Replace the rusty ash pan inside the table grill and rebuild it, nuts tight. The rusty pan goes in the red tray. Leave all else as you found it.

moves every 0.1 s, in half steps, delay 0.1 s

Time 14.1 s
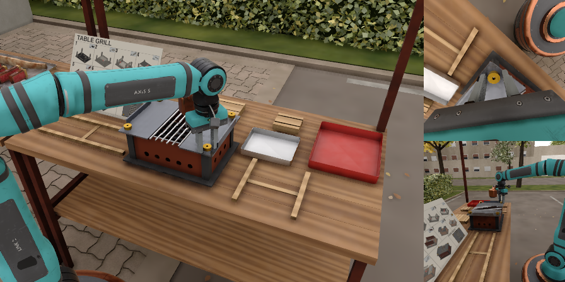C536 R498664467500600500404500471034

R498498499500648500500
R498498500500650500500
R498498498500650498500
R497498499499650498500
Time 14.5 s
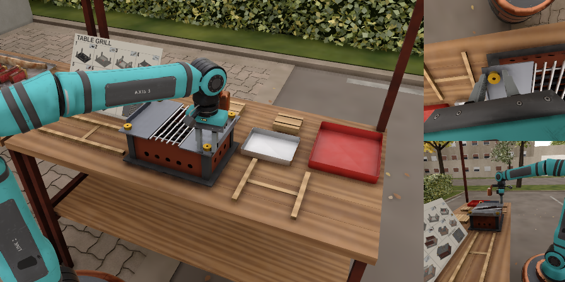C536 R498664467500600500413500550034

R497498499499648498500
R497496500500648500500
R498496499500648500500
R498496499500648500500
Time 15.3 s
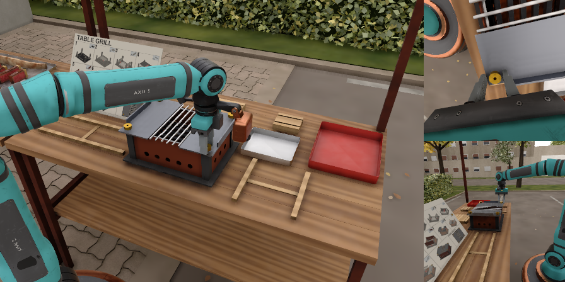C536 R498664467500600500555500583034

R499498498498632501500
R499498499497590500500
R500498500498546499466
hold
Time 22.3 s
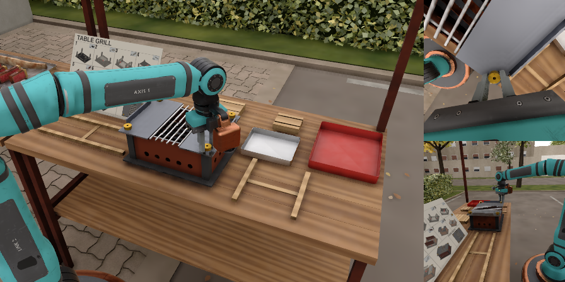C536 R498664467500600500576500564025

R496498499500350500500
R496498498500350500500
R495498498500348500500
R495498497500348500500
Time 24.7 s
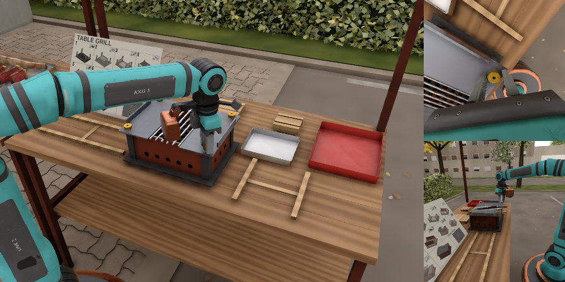C536 R498664466500600500538500407034

hold
hold
R498498499500546500500
R498498499500592500500
R498498499500630500500
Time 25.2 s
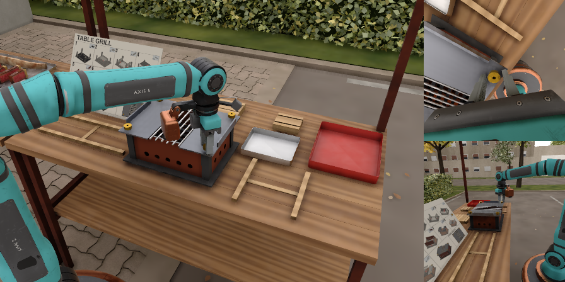C536 R498664467500600500521500402034

R498498500500644500500
R498498500500648500500
R498498498500648500500
R497498499500648500500
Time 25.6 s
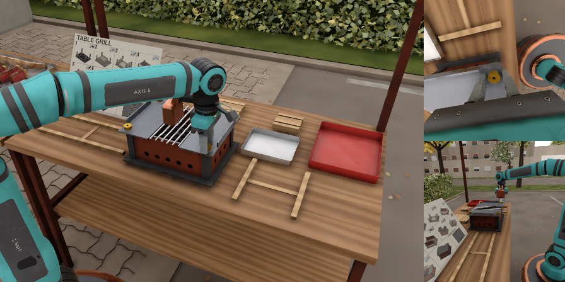C536 R498664467500600500445500417034

R499498498500648500500
R499496499500650500500
R498496499501650498500
R498496499501650498500
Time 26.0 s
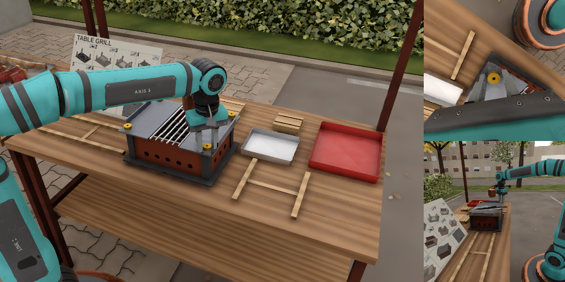C536 R498664467499600500401499483034

R498498500500648498500
R498498498500648500500
R498498499500648500500
R497498499500650500500
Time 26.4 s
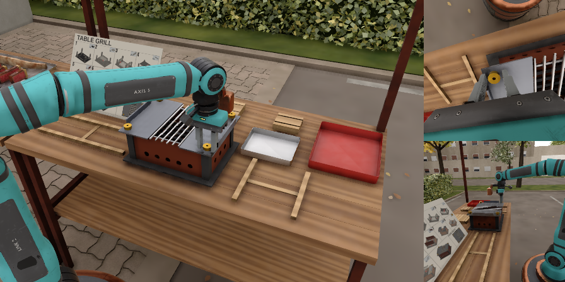C536 R498664467500600500420500560034

R497498500499650498500
R499498499499650499500
R498498499498648499500
R498498499500648500500
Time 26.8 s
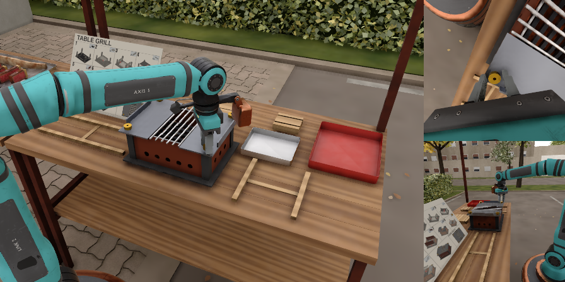C536 R498664466500600500489500599034

R498498500500648500500
R498498500500648500500
R498498499500650500500
R497498499500644500500
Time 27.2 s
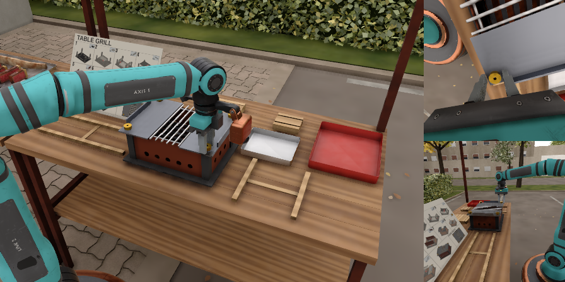C536 R498664467500600500565500576034

R499498498500608500500
R498498499500564500466
hold
hold
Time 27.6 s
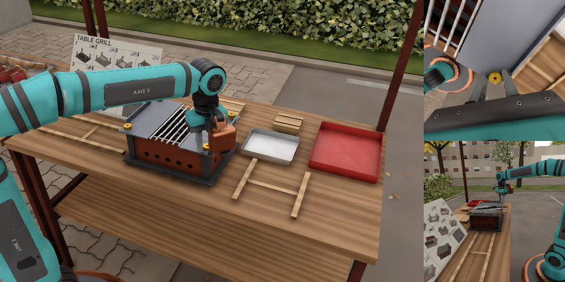C536 R498664467500600500593500538025

hold
R496498499497494501500
R496498499498458499500
R496498499498414499500
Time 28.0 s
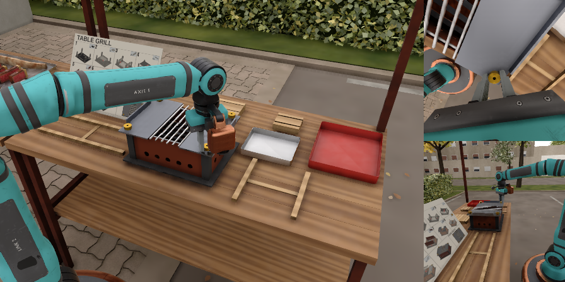C536 R498664467500600500591500541025

R496498498500376500500
R497498498499356502500
R496498499500350500500
R496498498500348500500
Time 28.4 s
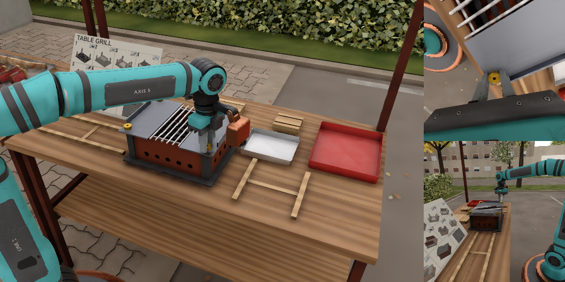C536 R498664467500600500543500590025

R496498497500350500500
R495498497500350500500
R496498498500350500500
R496498497500348500500
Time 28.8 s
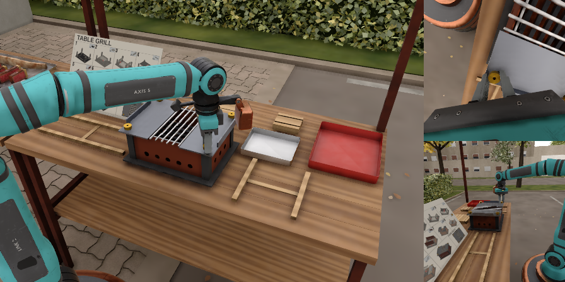C536 R498664467500600500465500594025

R496498499500348500500
R497498498500348500500
R496498499500348500500
R496498498500348500500
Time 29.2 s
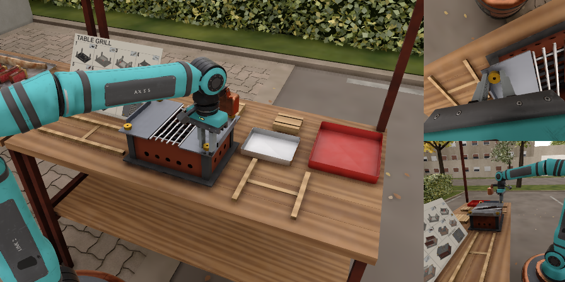C536 R498664467500600500408500538025

R495498498500348500500
R496498499500348500500
R496498498500348500500
R496498499500350500500
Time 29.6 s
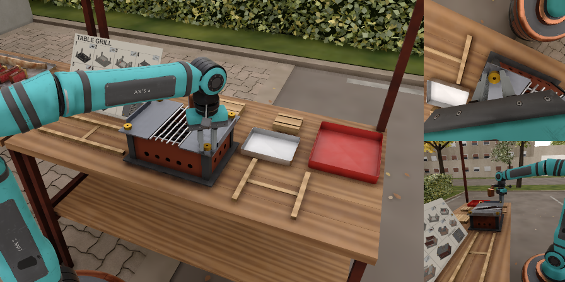C536 R498664467500600500409500458025

R496496498500350500500
R496496499500350500500
R496496498500348500500
R496496498500348500500
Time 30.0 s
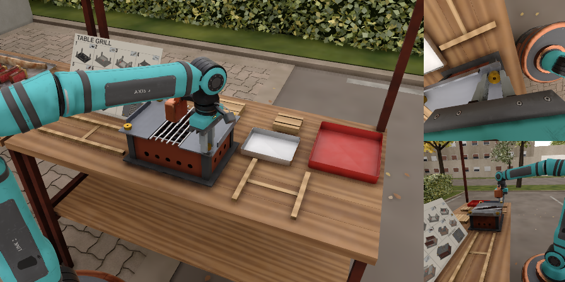C536 R498664467500600500468500405025

R497496499500352500500
R496494499500386500500
R496488498498430500500
R496488499
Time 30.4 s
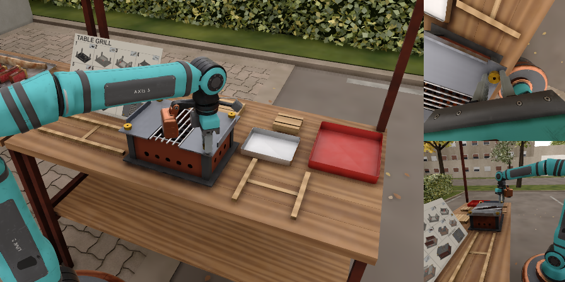C536 R498663467500600501533500406025

R496490499
hold
hold
R496484500502502501500
R495472507502510501500
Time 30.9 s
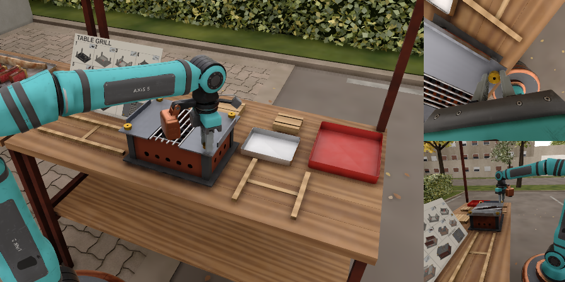C536 R498663467500600500537500407025

R491462522500528500500
R488464536500546500500
R487472542500554500500
R488478538500550500500
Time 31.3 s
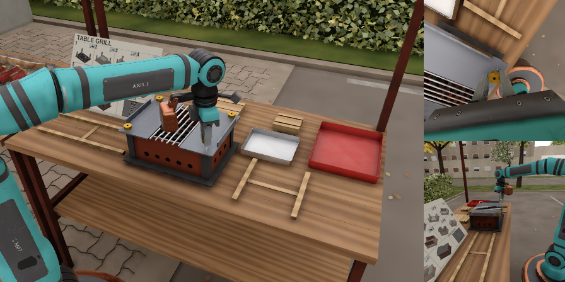C536 R497658470500600500522500403025

R491484525502534500500
hold
hold
hold
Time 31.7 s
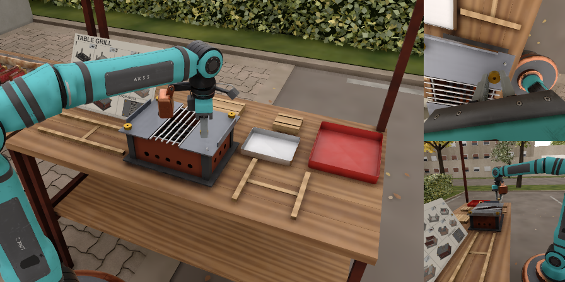C536 R496656474500600500504500400025

hold
R488498506500514500500
R474498513500532500500
R449498529500564500500
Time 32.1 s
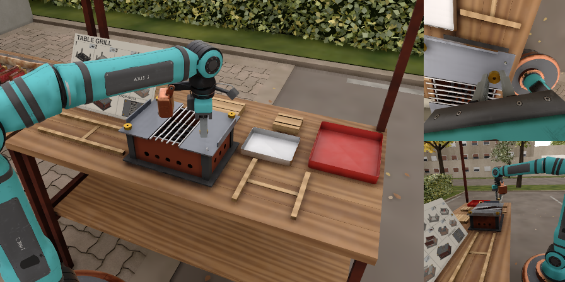C536 R494656475500600500498500400025

R429498542500590500500
R415498551500612500500
R408498555500620500500
R406498556501624502500
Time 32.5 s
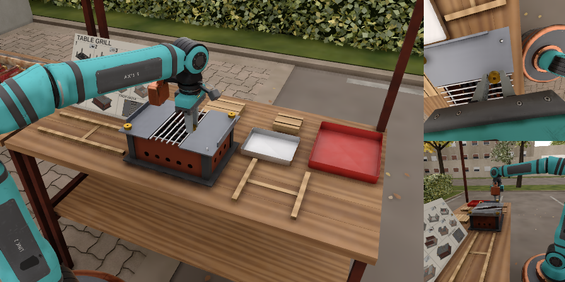C536 R483656482500600499447500415025

R403496556503626501500
R403496557503626500500
R404496557503626500500
R404498555502626501500
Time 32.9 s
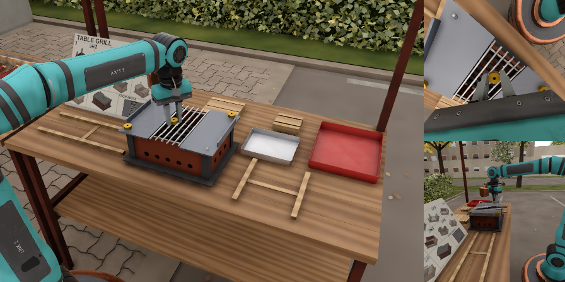C536 R468655491500600500405500469025

R405500557502626501500
R405500557502626500500
R405500556500626500500
R411506553500618500500
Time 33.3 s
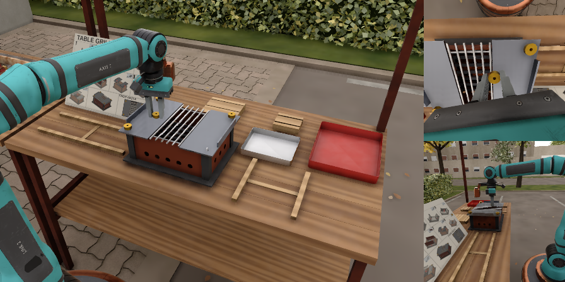C536 R453656500501600500407501536025

R428522541501596502500
R447538529501568502500
R471548515501538502500
R487546507
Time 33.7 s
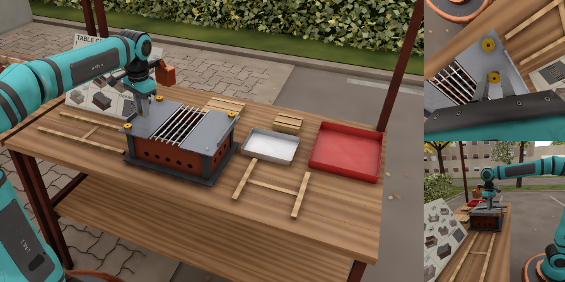C536 R444661506500600500431500573025

R496532502
hold
hold
hold
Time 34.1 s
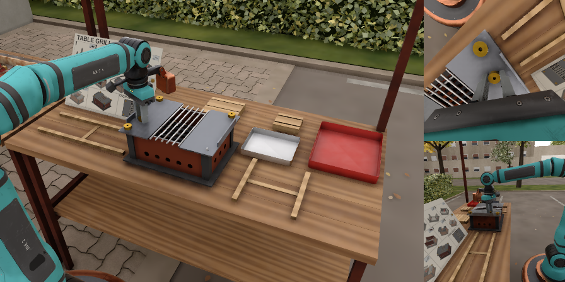C536 R443665507500600500433500574025

R499500499500500500513
hold
hold
hold
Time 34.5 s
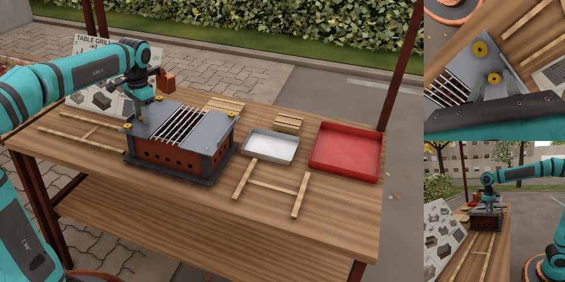C536 R443665507500600500433500574038

R500492497
R500472497
R503452497500504500500
R511440499500512500500
R530444500500528500500
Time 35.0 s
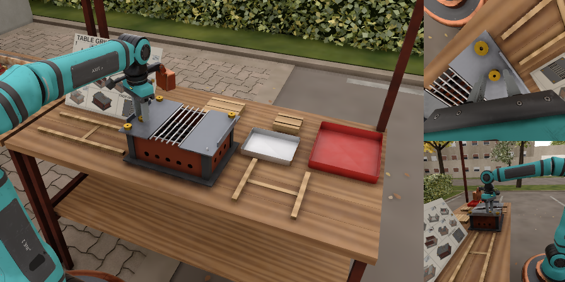C536 R444659507500600500435500576038

R560462504500558500500
R593478506500588500500
R621492508500616500500
R639496509500630500500
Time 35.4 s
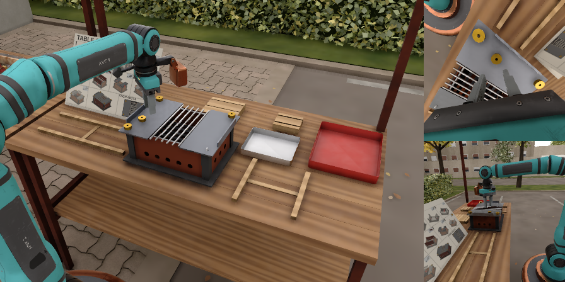C536 R456655508499600500469500595038

R649498509498640499500
R652498509498642498500
R653498510498644498500
R651498510499644498500
